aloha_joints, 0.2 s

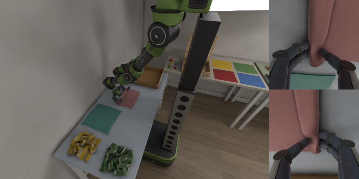R joints -15 26 36 11 -104 14, 460 -94 821, -7 0 -100, 100 0 -7, 19, tips 0 -18 146, 12 18 147, -12 18 147. L joints -15 26 36 11 -104 14, 458 92 821, -7 0 -100, -100 0 7, 20, tips 0 19 146, 12 -18 147, -12 -18 147. Torso joints 816. Base. Camera -20 869 1760, 27 -70 -66, -93 -36 0
[-0.270, 0.451, 0.622, 0.195, -1.818, 0.247, 0.16, 0.000, 0.019, 0.146, 0.012, -0.018, 0.147, -0.012, -0.018, 0.147, -0.268, 0.451, 0.623, 0.187, -1.818, 0.240, 0.15, 0.000, -0.018, 0.146, 0.012, 0.018, 0.147, -0.012, 0.018, 0.147, 0.816, 0.000, 0.000, 0.000]

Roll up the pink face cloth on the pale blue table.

[-0.279, 0.373, 0.763, 0.191, -1.837, 0.267, 0.03, 0.000, 0.007, 0.141, 0.012, -0.009, 0.144, -0.012, -0.008, 0.143, -0.275, 0.372, 0.766, 0.187, -1.837, 0.255, 0.05, 0.000, -0.008, 0.142, 0.012, 0.009, 0.144, -0.012, 0.009, 0.144, 0.816, 0.000, 0.000, 0.000]
